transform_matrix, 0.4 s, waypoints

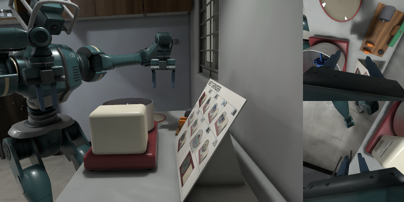R 325 -179 229, -1 1 -100, 26 97 1, 26. L 403 342 225, -1 -4 -100, 87 49 -3, 75. Base. Camera 1026 -546 379, -61 77 -20, 79 61 -5
right matrix: -0.965 0.261 -0.007 0.325 0.261 0.965 0.009 -0.179 0.009 0.007 -1.000 0.229; gripper: 0.026
left matrix: -0.489 0.872 -0.014 0.403 0.872 0.488 -0.038 0.342 -0.026 -0.031 -0.999 0.225; gripper: 0.075
base: 0.000 0.000 0.000

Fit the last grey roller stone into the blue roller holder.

right matrix: -0.965 0.261 -0.007 0.325 0.261 0.965 0.008 -0.179 0.009 0.006 -1.000 0.229
left matrix: -0.440 0.898 0.007 0.417 0.898 0.440 -0.019 0.475 -0.020 -0.002 -1.000 0.158
